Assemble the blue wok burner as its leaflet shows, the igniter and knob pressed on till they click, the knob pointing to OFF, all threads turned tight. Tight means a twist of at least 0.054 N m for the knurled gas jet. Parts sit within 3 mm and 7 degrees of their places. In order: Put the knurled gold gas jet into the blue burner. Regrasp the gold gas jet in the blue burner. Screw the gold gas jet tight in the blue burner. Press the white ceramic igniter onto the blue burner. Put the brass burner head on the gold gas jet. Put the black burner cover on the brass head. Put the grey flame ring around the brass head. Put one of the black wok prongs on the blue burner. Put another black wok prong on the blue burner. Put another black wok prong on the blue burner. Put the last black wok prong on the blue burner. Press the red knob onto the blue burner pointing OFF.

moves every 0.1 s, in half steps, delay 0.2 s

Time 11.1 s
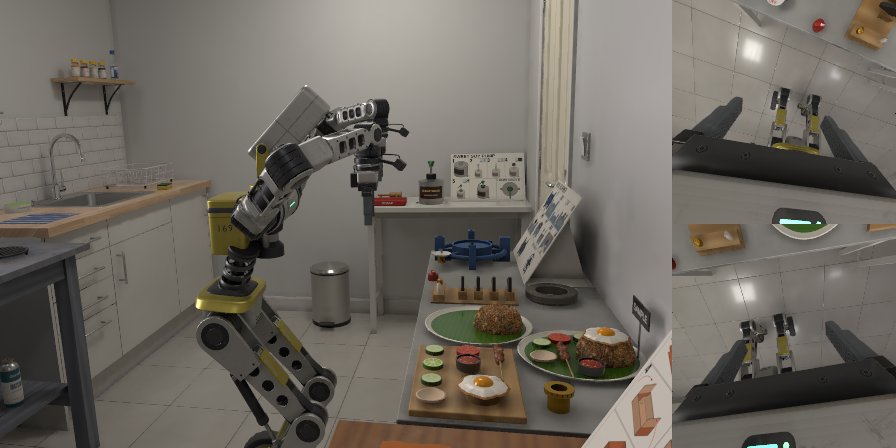C512 R519571622500600500490500400110e475529567 L532555714500600500490500400110e490513771

hold
R488500483
R469500457
R452500431
R443500418
R446500425
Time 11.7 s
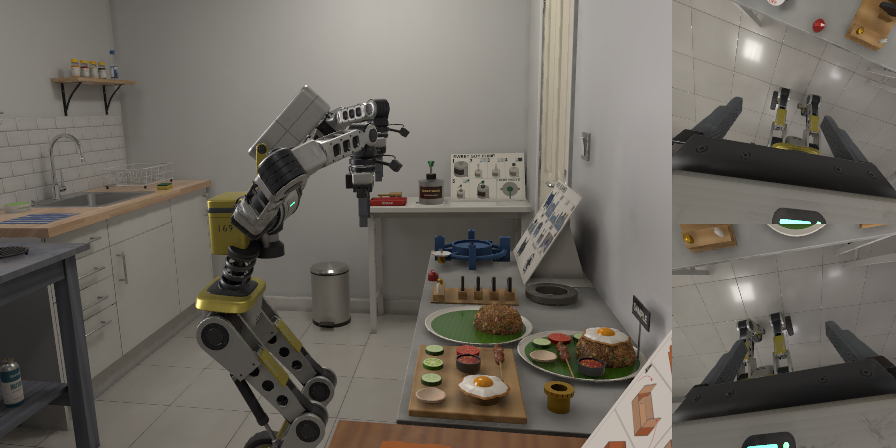C512 R515571616500600500490500400110e471532564 L532556714500600500490500400110e490513771

R458500442e447536474
R474500465
hold
hold
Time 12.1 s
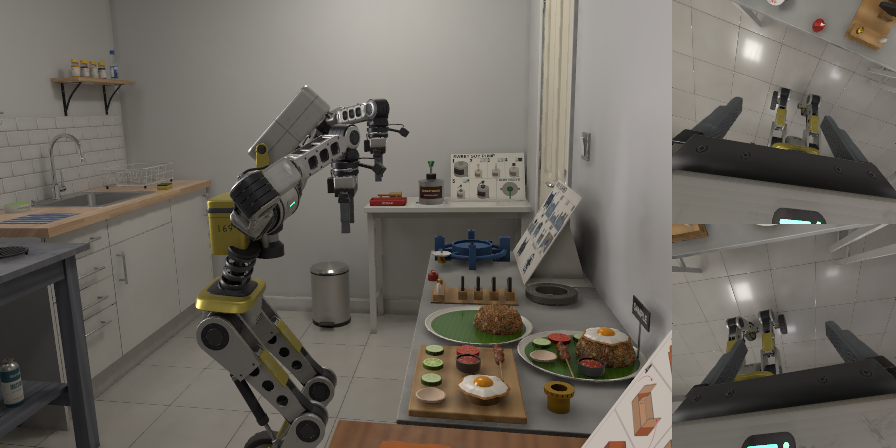C512 R505572601501600500490500400110e457542554 L532556714500600500490500400110e490513771

hold
hold
R500498500 L500498500
R500488500e500490500 L500488500e500488500
R500472500e500472500 L500472500e500470500
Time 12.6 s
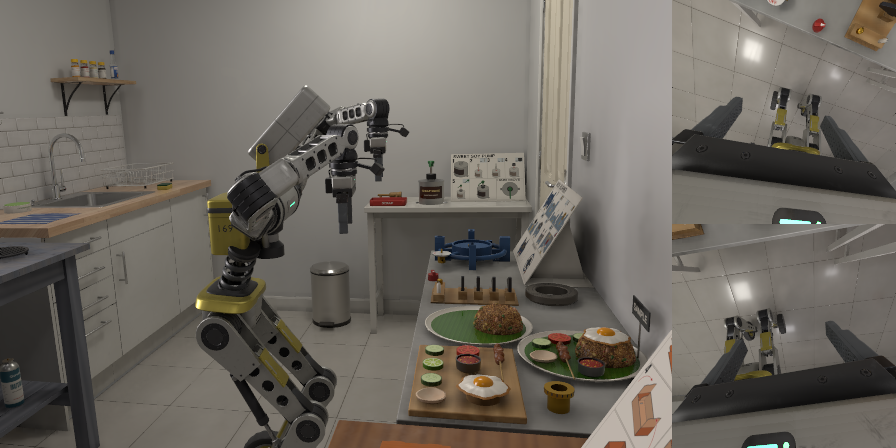C512 R504571601500600500490500400110e456543554 L532555714500600500490500400110e490513771

R500458500e500460500 L500458500e500458500
R500452500e500456500 L500452500e500456498
R500452500e500456502 L500452500e500458498
R500456500e500460500 L500456500e500460500
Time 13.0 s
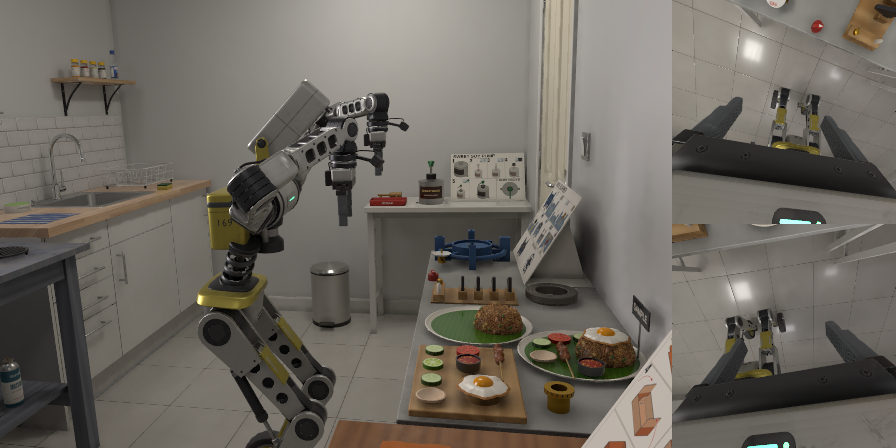C512 R504566600500600500490500400110e456538554 L532550714500600500490500400110e490508771

R500468500e500464498 L500466500e500462502
R500484500e498476498 L500484500e502472504
hold
hold
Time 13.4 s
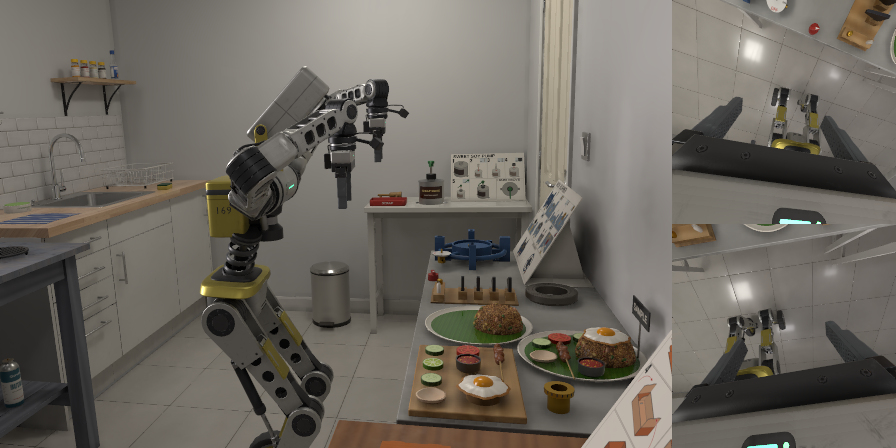C512 R504556600500600500490500400110e456529554 L532540714500600500490500400110e490499771

hold
hold
hold
B504500493
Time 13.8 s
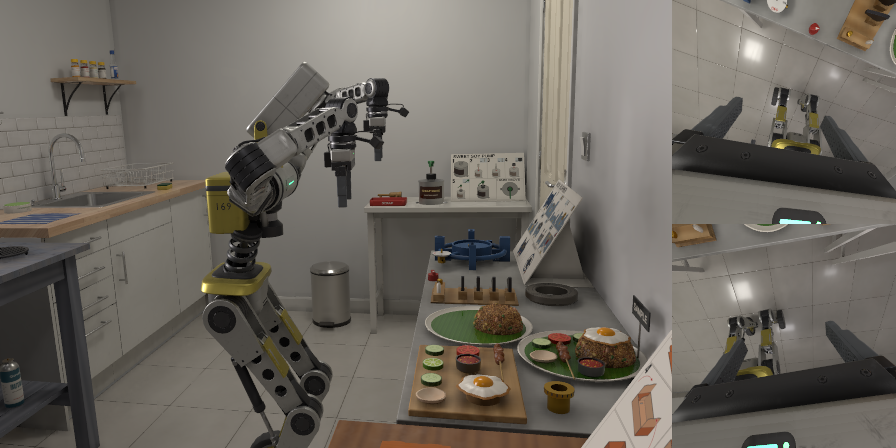C512 R504556600500600500490500400110e456528554 L532540714500600500490500400110e490497771

B512500479
R502502498 B522499462
L504502498 B530499448
B535498439
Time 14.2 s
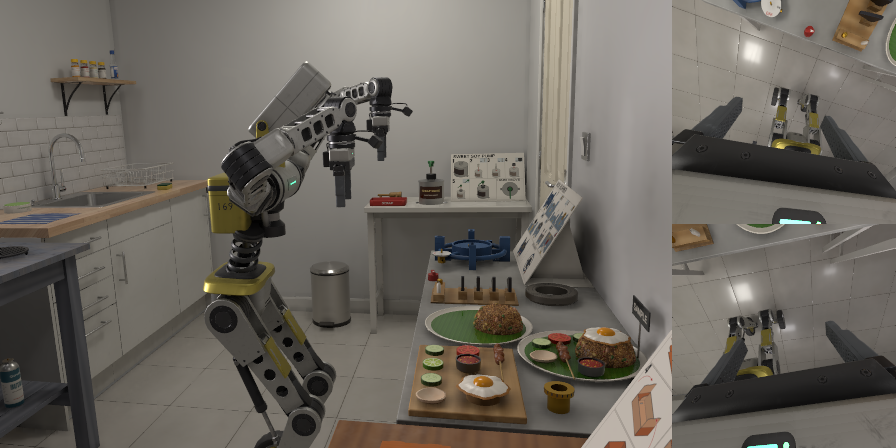C512 R504555597500600500486500401110e455528553 L536540709500600500486500401110e495497770

R500500498 L502500498 B537498435
B537498436
B533498442
B527498453
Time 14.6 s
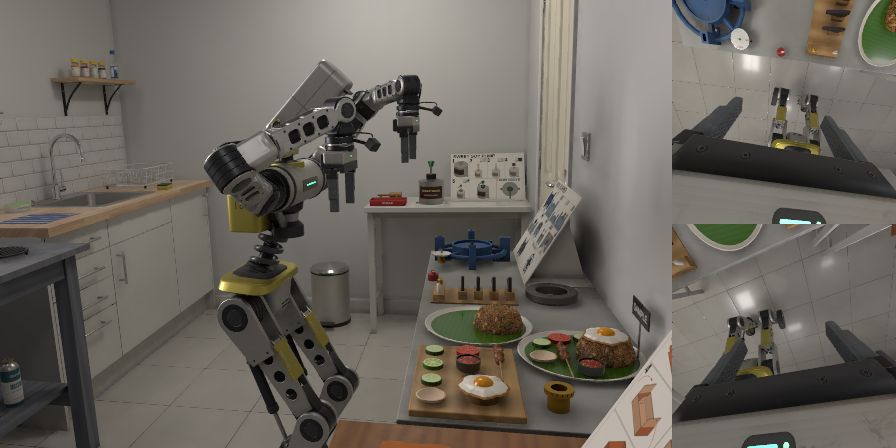C512 R502556583500600500468500405110e446528549 L555540687500600500468500405110e524497755

B518499467
B509500484
R500498504 B501500489
L498500504 B499500479
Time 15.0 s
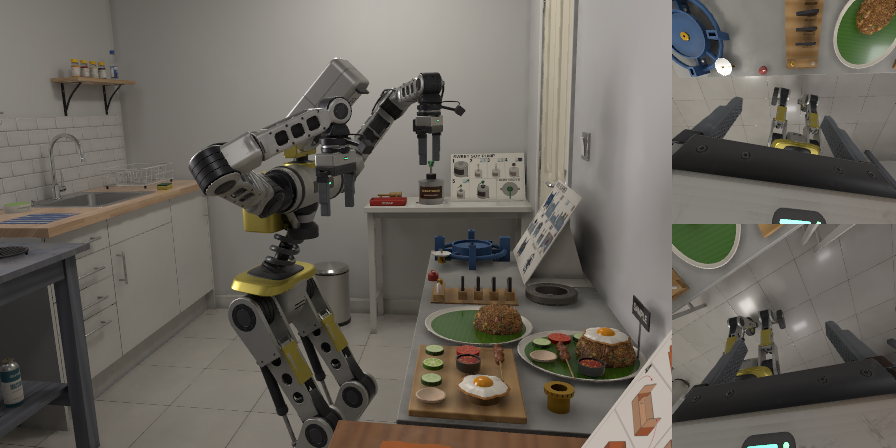C512 R500556573500600500456500410110e439528547 L566540669500600501456501410110e546497739

R498500500 B499500461
L500500498 B500500448
B500500443
R498500500 B501500447
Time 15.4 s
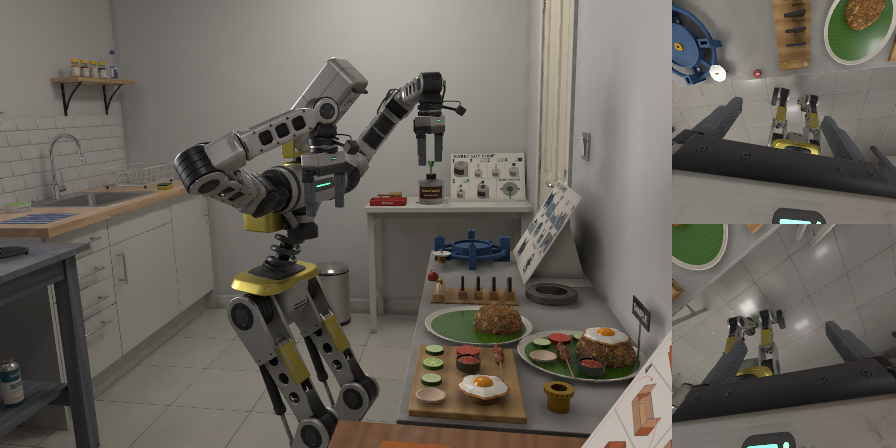C512 R491556571500600500448500414110e431528549 L565540662500600500448500414110e551497733

B501500459
B500500477
hold
R502498502
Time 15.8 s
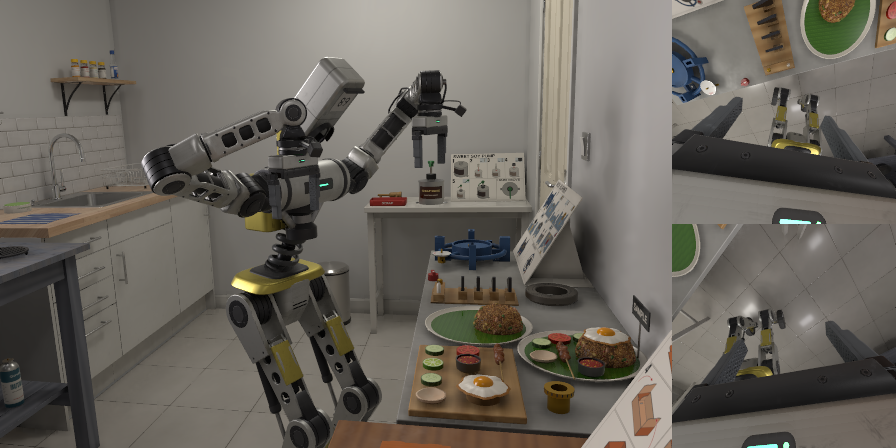C512 R476556568500600500437500423110e412528556 L563540647500600501436500423110e560497719

hold
L500500500
hold
hold
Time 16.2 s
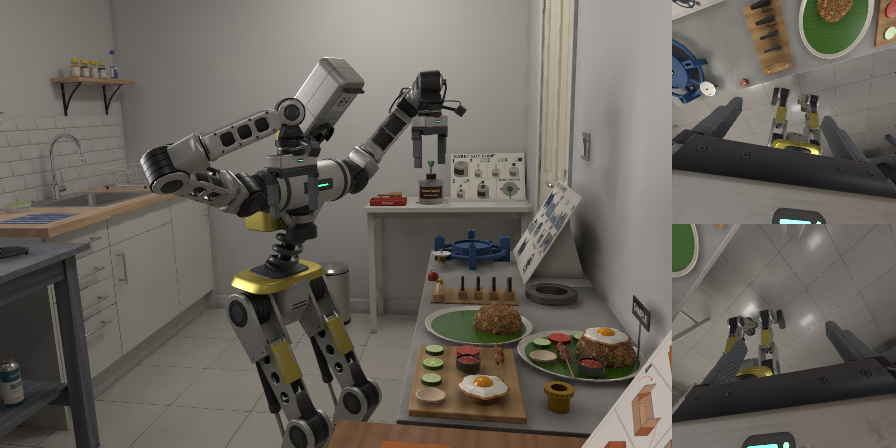C512 R476556568500600500436500423110e410528556 L563540647500600500436500423110e560497718

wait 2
L500504500
L502510500
L506522499502502502500e518516496
L508532499504502504500e527526493
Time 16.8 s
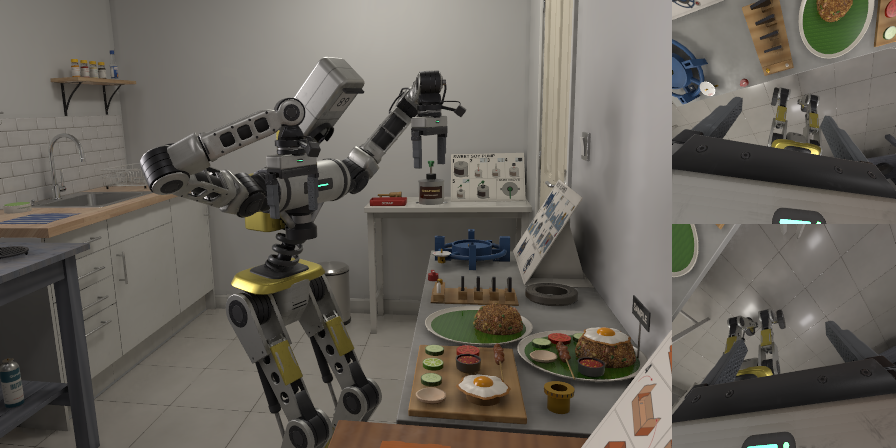C512 R476556568500600500436500423110e410528556 L562540647500600500436500423110e560497718

L508542501504502504500e532534495
L508550503504502502500e536542496
L510558503502502502500e540550498
L510566503502502504500e540556500
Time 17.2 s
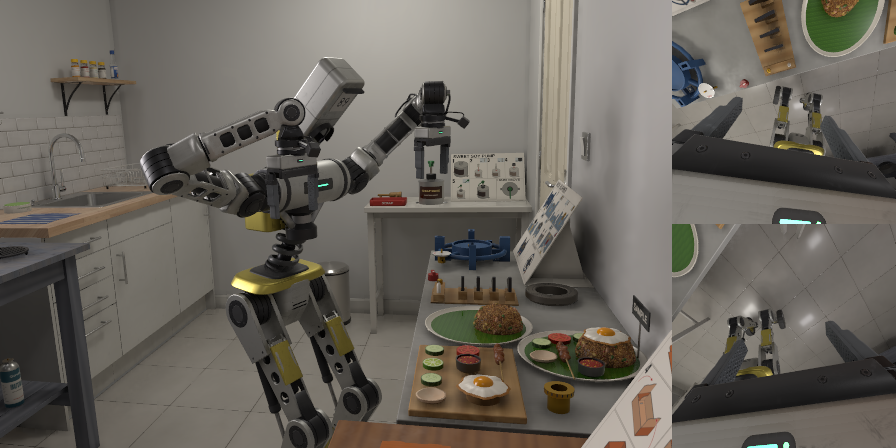C512 R476556568500600500436500423110e410528556 L564548647498600503435501424110e565502717

L511570505502502504500e540562502
L511572509500500504500e539570506
L509572511e534572512
L507572513498496500500e528574513
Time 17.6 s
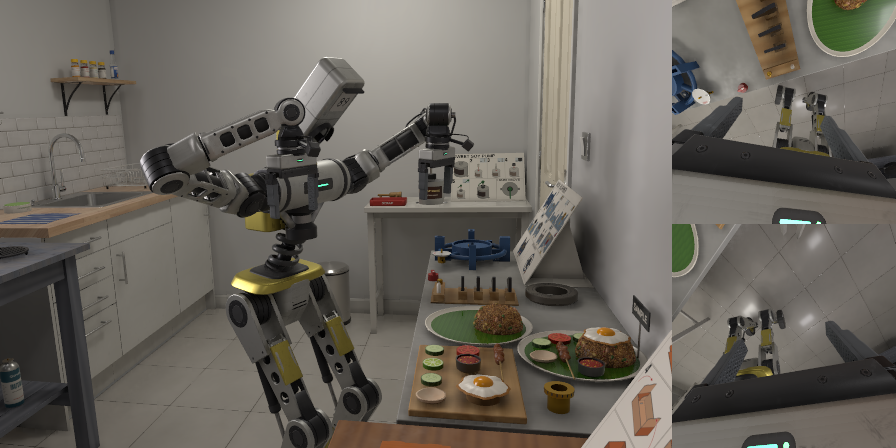C512 R476556568500600500436500423110e410528556 L566561648496600505434501425110e574515717

L508572515498494500500e522574518
L508568519498492500500e517572522
L508562521498490498500e511568525
L506558521498490496500e505560530
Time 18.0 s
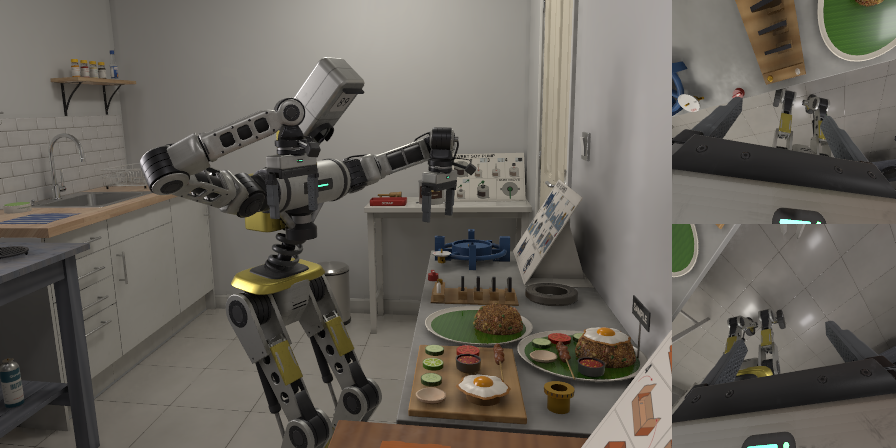C512 R476556568500600500436500423110e410528556 L568579651495600504436500423110e580531720

L506552521498490496500e501554528
L504544522498490496500e497546530
L504538522498492496500e495538529
L504532520498492496500e496534521
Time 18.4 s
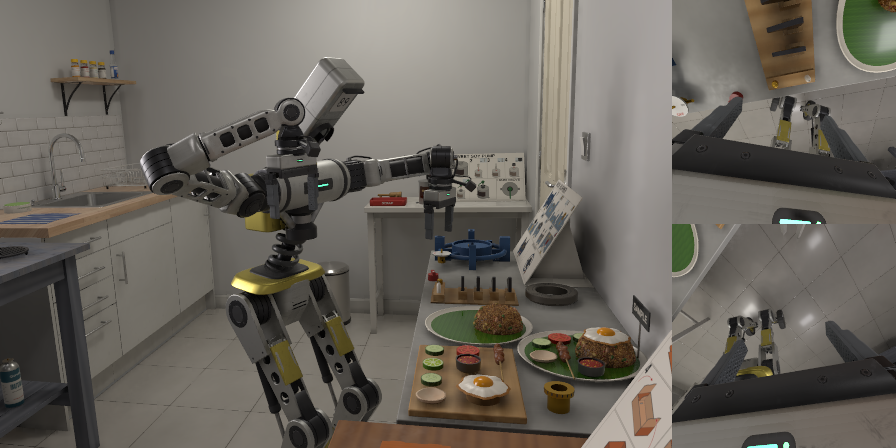C512 R476556568500600500436500423110e410528556 L570591656497600501443499418110e582545725

L504524516500492498500e494524517
L503518512500494498500e495514511
L503512508e497510506
Re502502498 Le498506504
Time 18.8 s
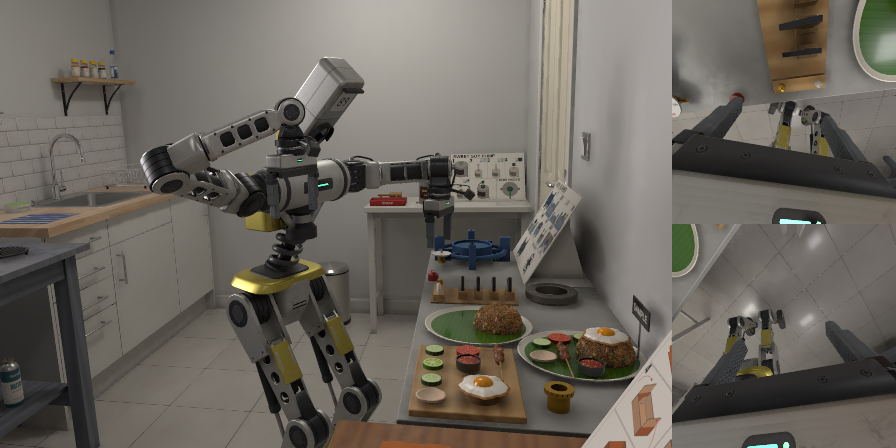C512 R476556568500600500436500423110e410528556 L571598660499600500448500415110e581552731

hold
hold
hold
L500504500500500500460
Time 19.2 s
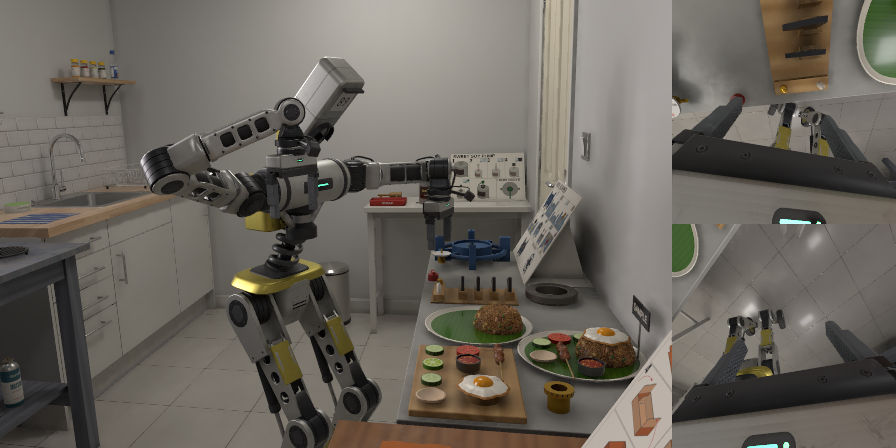C512 R476556568500600500436500423110e411528556 L571599661500600500448500414110e580553732

L500530500500500500460
L500558500500500500460
L500572500500500500464
L500576502
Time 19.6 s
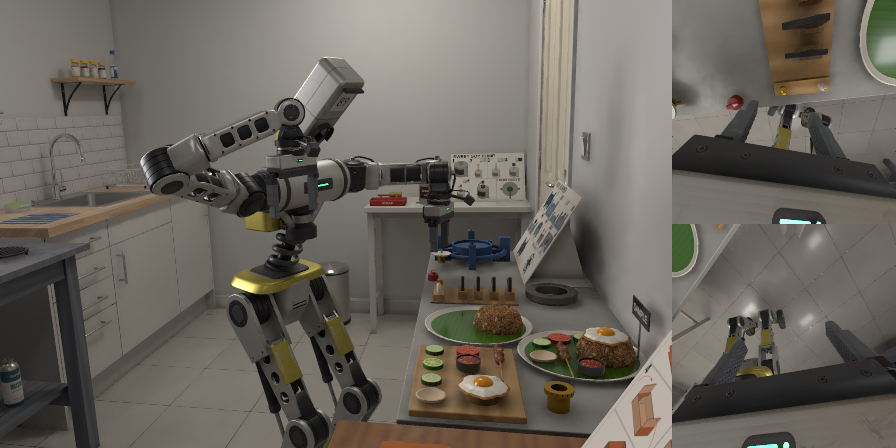C512 R476556568500600500436500423110e411528556 L571601661500600500448500414070e580554732

L500576502
L502570500500500498500
L500552500
L500534500
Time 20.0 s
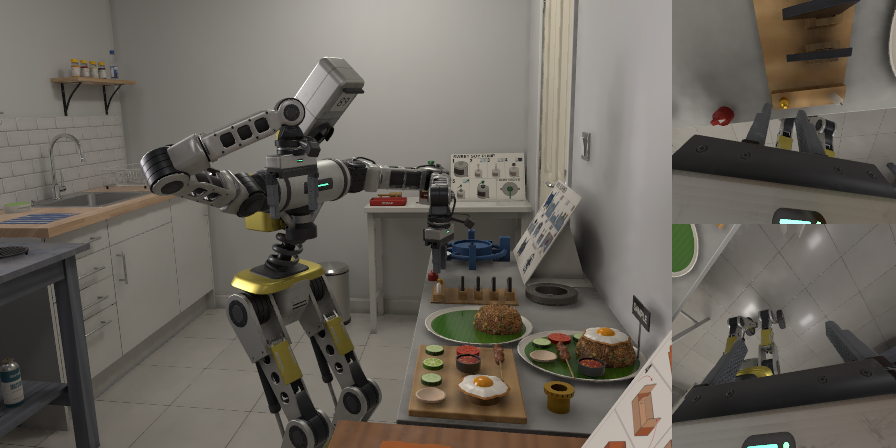C512 R476556568500600500436500423110e411528556 L571618661500600500448500414034e579560733

L500518500
L500508500
L500502500
L500502500
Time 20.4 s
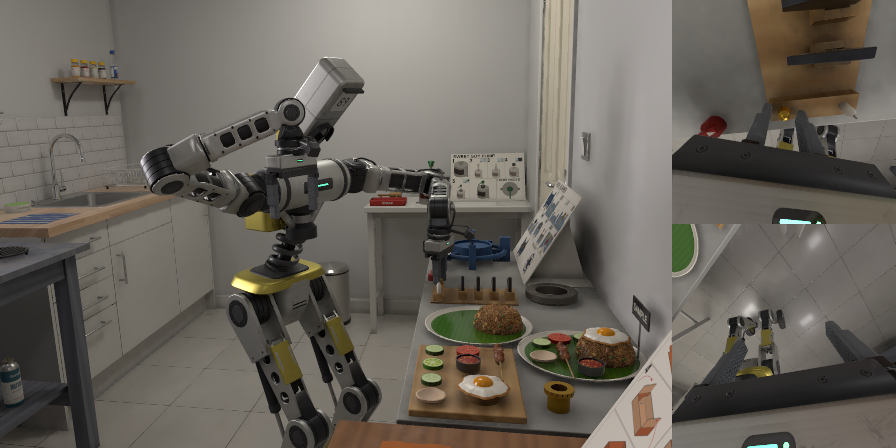C512 R476556568500600500436500423110e411528556 L571627661500600500448500414034e579563732

hold
hold
hold
L500500500500500500466
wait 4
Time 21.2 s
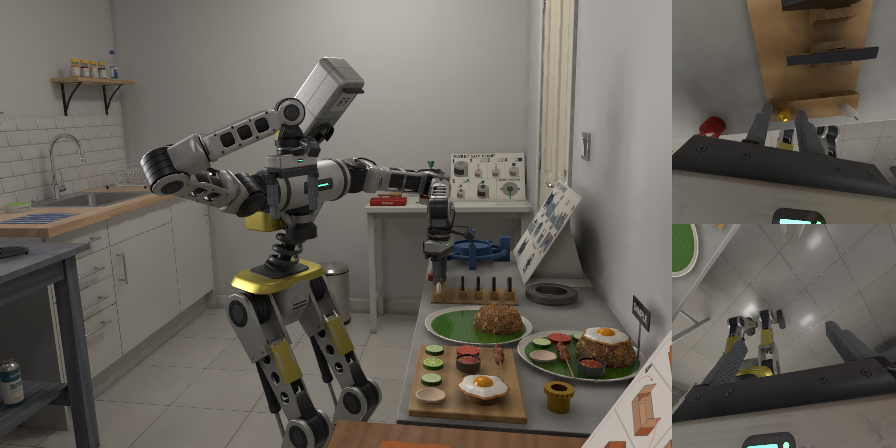C512 R476556568500600500436500423110e411528556 L571627661500600500448500414034e579563732

hold
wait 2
L500492500
L500480500
L507468513500486500500
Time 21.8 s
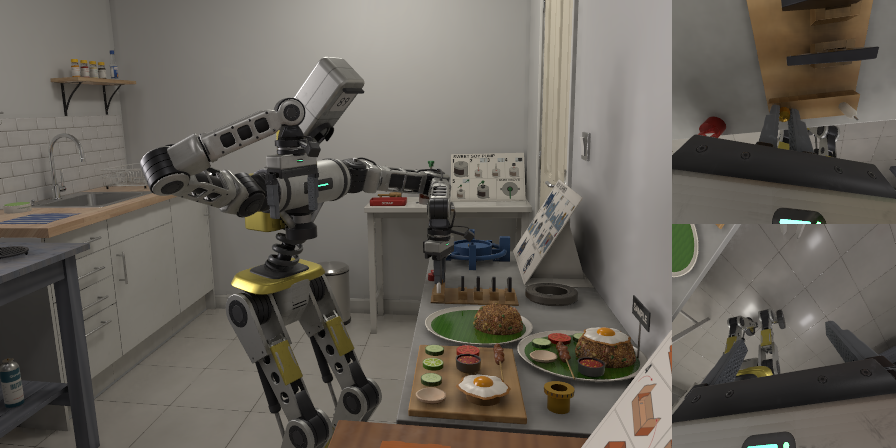C512 R476556568500600500436500423110e411528556 L571627661500600500448500414014e579563732

L518460536500464500500
L528462557500444502500
L536470573500428500500
L541476580500422500500
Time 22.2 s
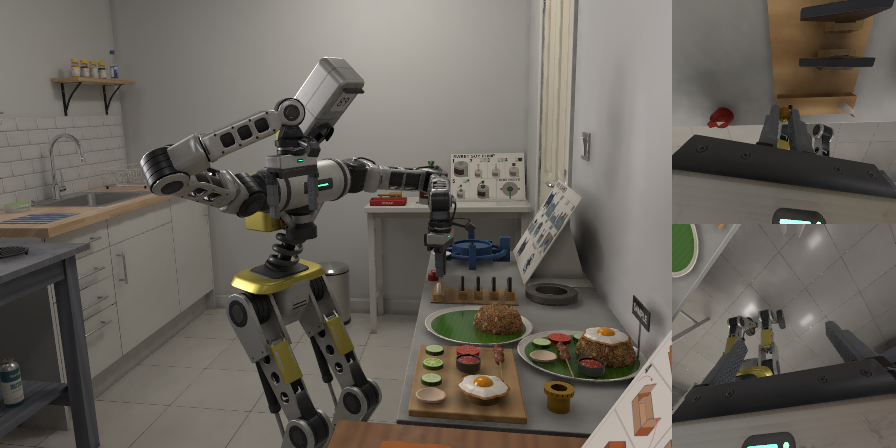C512 R476556568500600500436500423110e411528556 L573621664501600500460500408014e578561736

L541478582500420500500
L541478580500420500500
L541478580502420500500
L541478582502420500500
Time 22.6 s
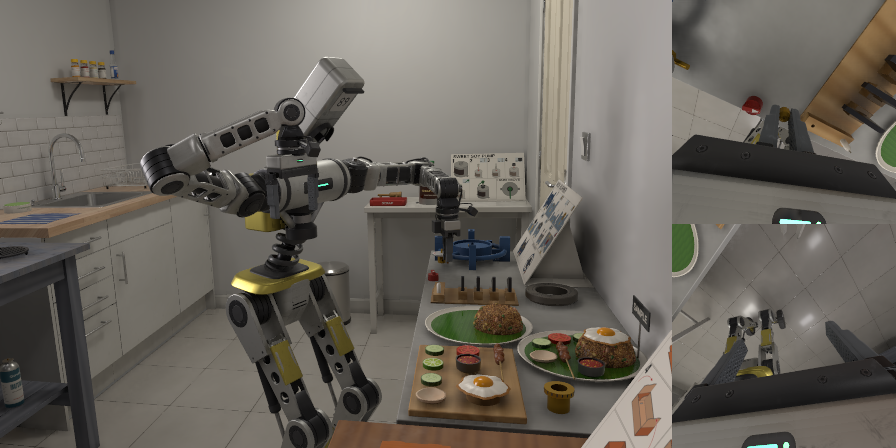C512 R476556568500600500436500423110e411528556 L580615679500600500509500400014e568555753

L541478582500420500500
L541478580500420500500
L541478580500420500500e461492532
L541484582500420500500e463494526
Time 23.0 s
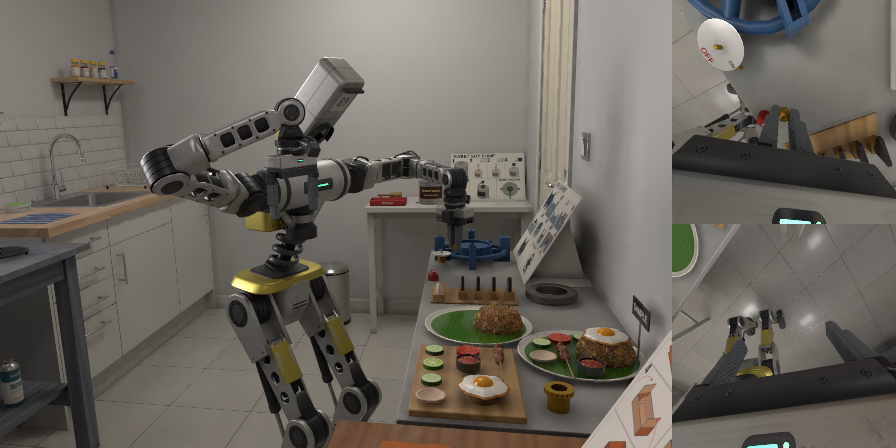C512 R476556568500600500436500423110e411528556 L589610697500600500565500424014e558550764

L541488582500420500500e468496522
L539496582500420500500
L539504580500420500500
L541512580502422500500
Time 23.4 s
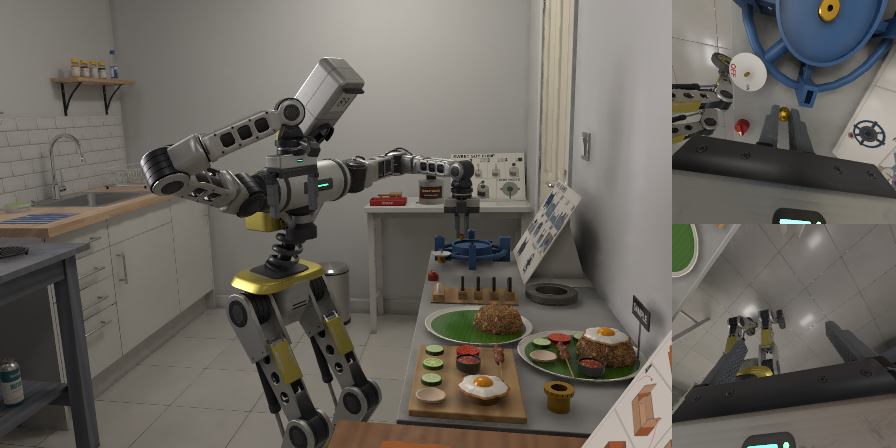C512 R476556568500600500436500423110e411528556 L599606717500600500599500484014e549548770

L541518580502422500500
L536522575502428500500
L531526561502440498500
L523526542500458498500
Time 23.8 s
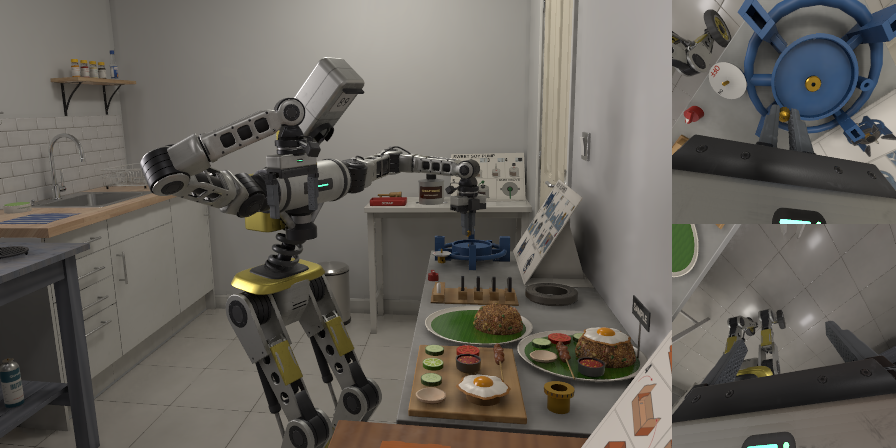C512 R476556568500600500436500423110e411528556 L607608733499600500593501536014e546547772

L513524523500478498500
L505516510500490500500
L500508502
L500504498
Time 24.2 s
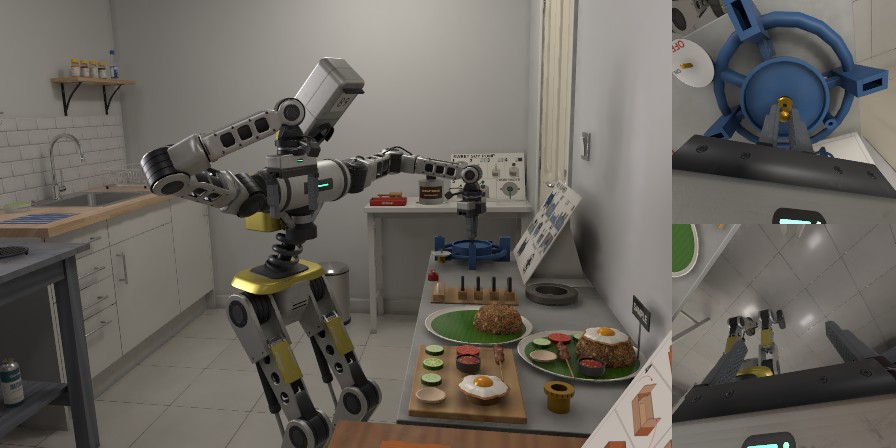C512 R476556568500600500436500423110e411528556 L613614745500600500571500571014e546547772

hold
L500502500
hold
hold
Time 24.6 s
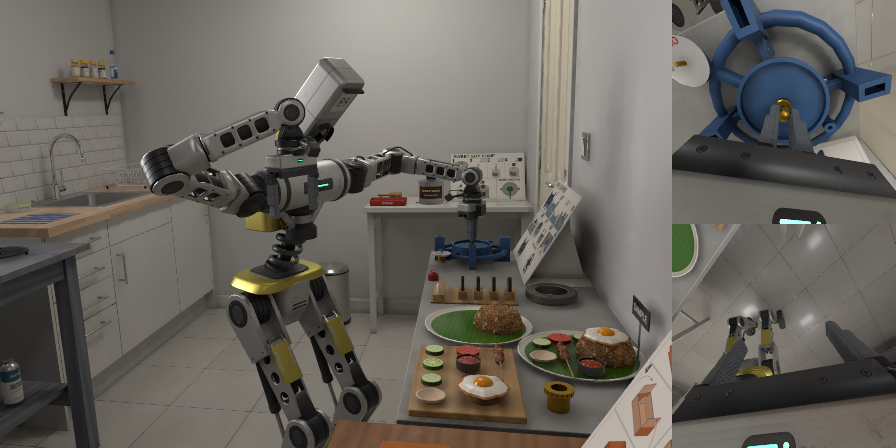C512 R476556568500600500436500423110e411528556 L613615745500600500570500572014e547547771

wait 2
L500502498502500500500
L500504498
L500508498
L500508500
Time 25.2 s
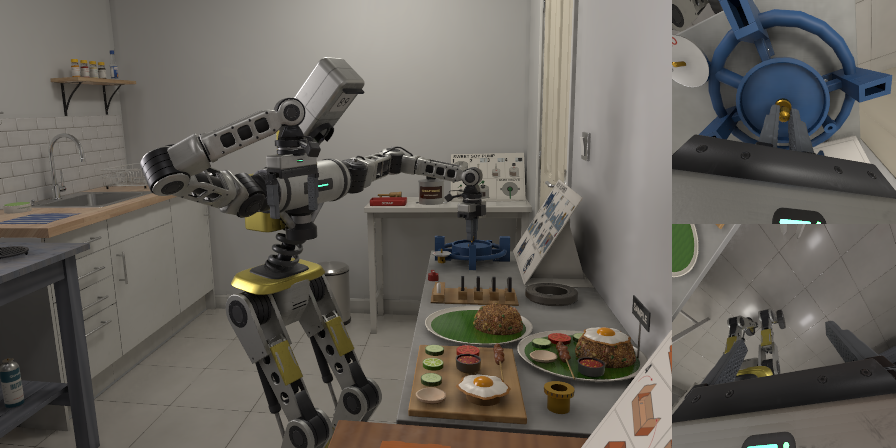C512 R476556568500600500436500423110e411528556 L613615745500600500570500572014e547547771

L500508500
L500508500
L500508500
L500506500
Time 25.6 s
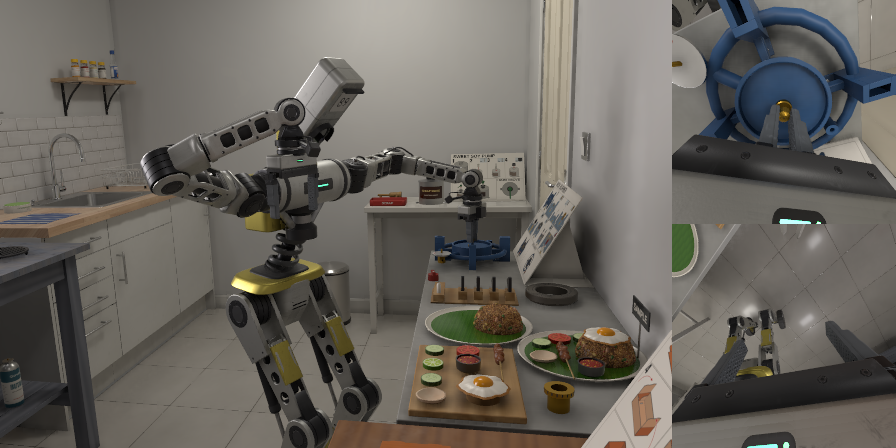C512 R476556568500600500436500423110e411528556 L613617745500600501570500572014e547547771

L500500500
hold
hold
hold
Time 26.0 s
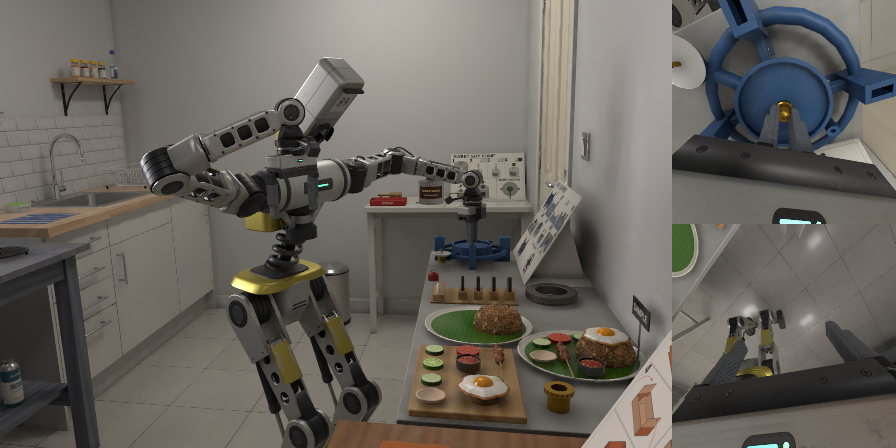C512 R476556568500600500436500423110e411528556 L613618745500600501570500572014e547547771

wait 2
L500500500500508500500
L500500500500548500500
L500500500500592500500
L500500500500612500500
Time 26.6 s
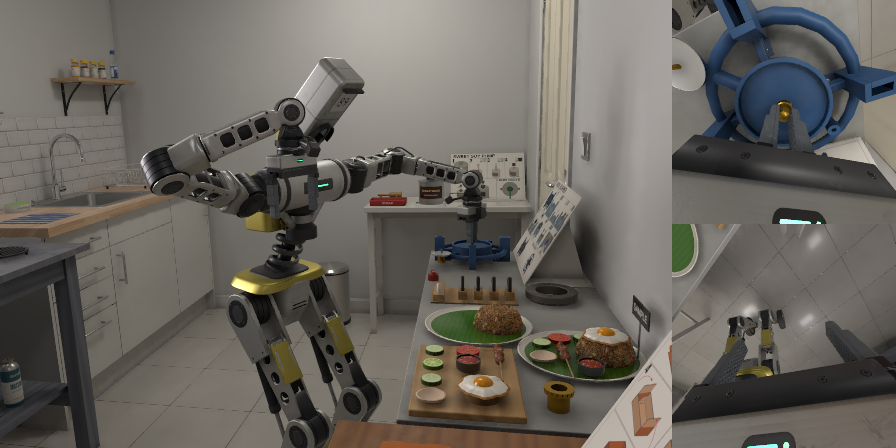C512 R476556568500600500436500423110e411528556 L613618745500600501575500566014e547547771

L500502500500616500500
L500502500500616500500
L500502500500614500500
L500502500500614500500e498506502
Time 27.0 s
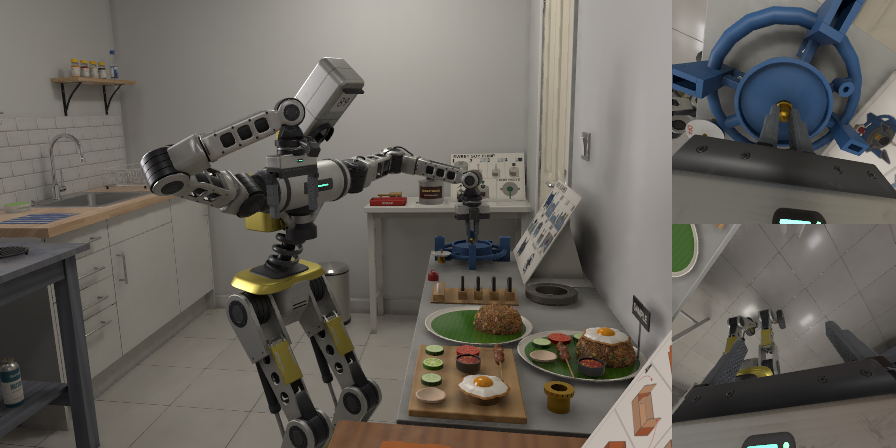C512 R476556568500600500436500423110e411528556 L613618745500600500600500500014e547546771

L498502500500616502500
L498502500500616502500
L498502500500616500500
L498502502500616500500
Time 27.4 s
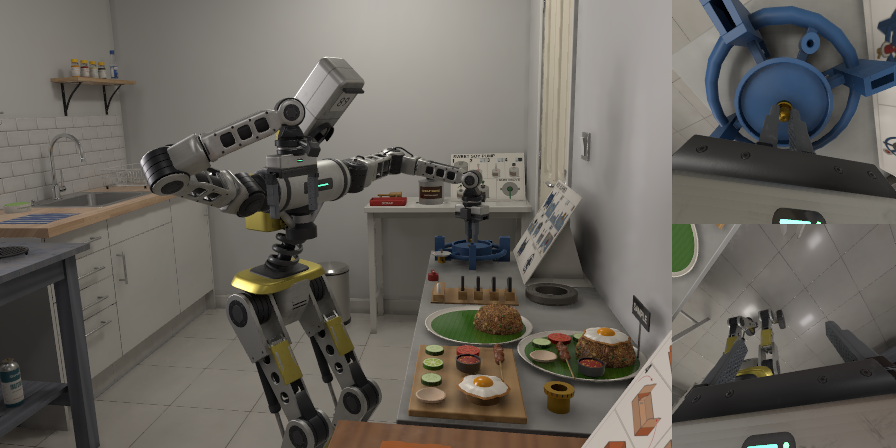C512 R476556568500600500436500423110e411528556 L613618745500600500564500423014e547547771

L498502502502614502500
L498502502502614500500e502506500
L498502502502616500500
L498502502502616500500
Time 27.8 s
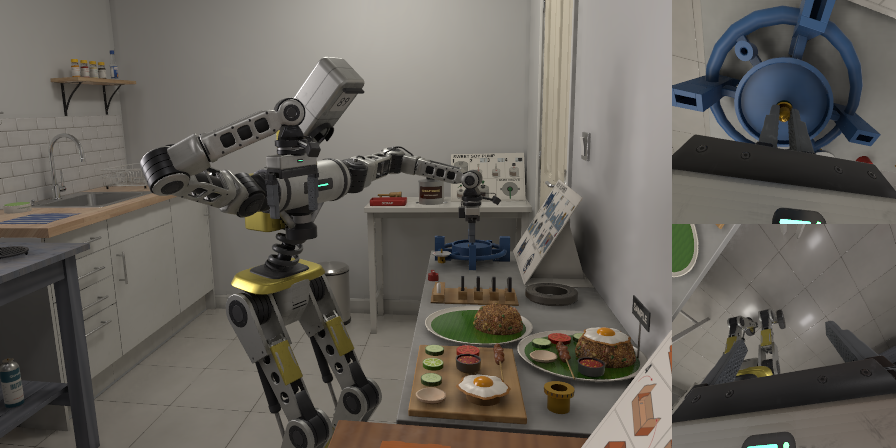C512 R476556568500600500436500423110e411528556 L613618745500600500472500404014e547546771

L500502502502616502500
L500502502502616502500
L500502502502614500500
L500502502500614500500e498506502
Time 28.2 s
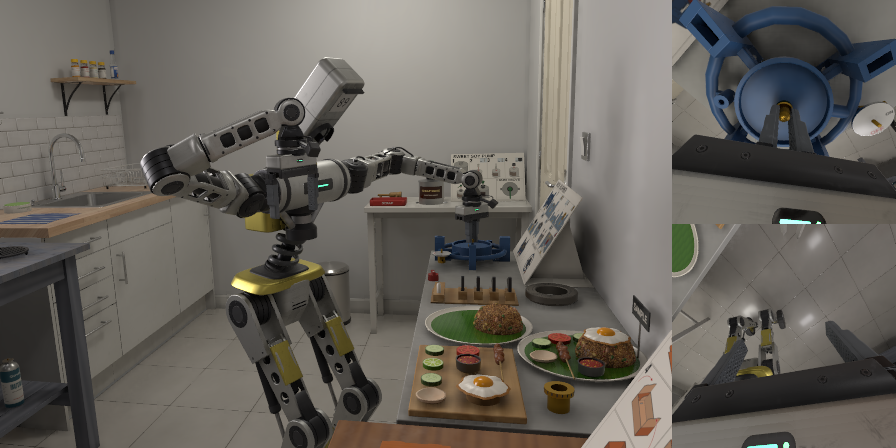C512 R476556568500600500436500423110e411528556 L613618745500600500408500461014e547547771

L500502502500616500500
L500502502500616500500
L500502502502616500500
L500502502502614500500
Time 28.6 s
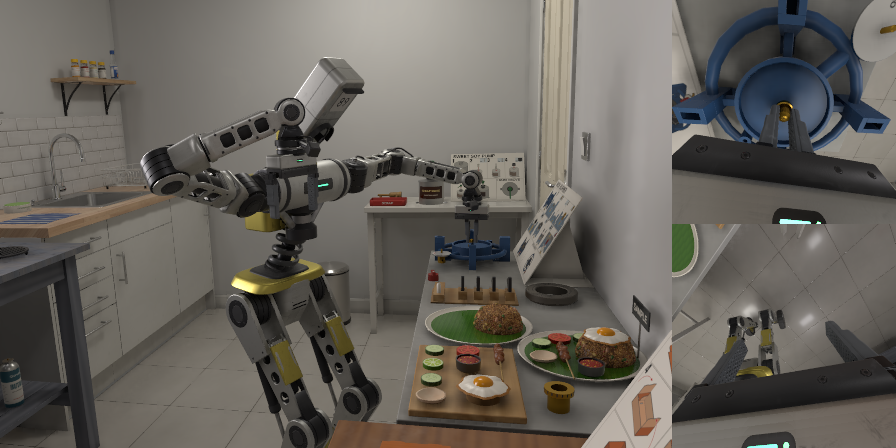C512 R476556568500600500436500423110e411528556 L613618745500600500411500546014e547548771

L500502502500614500500
L500502502500616500500e502504500
L500502502500608500500
L500502502500566500500
